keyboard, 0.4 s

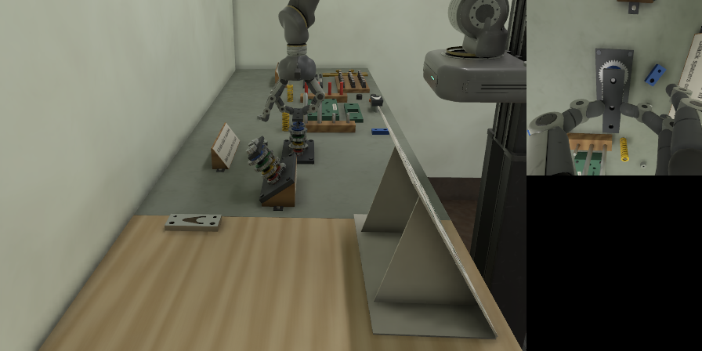R 92 419 1503, 0 100 0, -100 0 9, 23, tips 0 -27 160, 30 95 176, 0 19 161, -30 97 176. Base. Camera 552, -1 38 92, 100 3 0

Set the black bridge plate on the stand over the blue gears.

> f14 x15
